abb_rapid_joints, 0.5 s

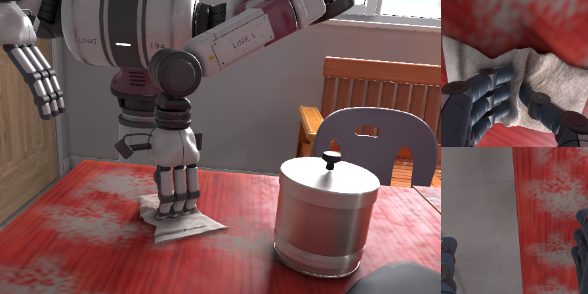R joints 152 16 54 88 -51 -71 -36, 633 -74 933, 0 0 -100, 0 100 0, 126, tips 0 -75 145, 23 74 147, 0 74 147, -23 74 147. L joints 134 35 53 107 -81 -62 97, 592 179 761, 0 0 -100, -84 -54 0, 8, tips 0 14 145, 23 -10 147, 0 -12 146, -23 -11 146. Torso joints 83. Camera 1209 281 1076, -95 -3 -31, -6 100 7
T_ROB_R: MoveAbsJ [151.9,15.5,53.9,88.2,-51.1,-71.4,-35.6], vmax, fine, tool0;
T_ROB_R: g_MoveTo 126.1;
T_ROB_R: Set_thumb [0.0,-75.3,145.1];
T_ROB_R: Set_index [23.0,73.6,146.7];
T_ROB_R: Set_middle [0.0,73.6,146.7];
T_ROB_R: Set_ring [-23.0,73.6,146.7];
T_ROB_L: MoveAbsJ [134.0,35.1,53.0,106.6,-80.8,-61.6,96.5], vmax, fine, tool0;
T_ROB_L: g_MoveTo 8.4;
T_ROB_L: Set_thumb [0.0,14.0,144.9];
T_ROB_L: Set_index [23.0,-10.2,147.0];
T_ROB_L: Set_middle [0.0,-12.2,146.2];
T_ROB_L: Set_ring [-23.0,-11.1,146.3];
Set_torso [83.1];

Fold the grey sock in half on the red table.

T_ROB_R: MoveAbsJ [152.0,15.6,53.9,88.4,-51.2,-71.4,-35.6], vmax, fine, tool0;
T_ROB_L: MoveAbsJ [138.4,34.8,52.5,110.2,-82.0,-62.8,100.4], vmax, fine, tool0;
T_ROB_L: g_MoveTo 0.0;
T_ROB_L: Set_thumb [0.0,5.2,144.9];
T_ROB_L: Set_index [23.0,-0.7,146.7];
T_ROB_L: Set_middle [0.0,-4.9,146.3];
T_ROB_L: Set_ring [-23.0,-3.2,146.5];
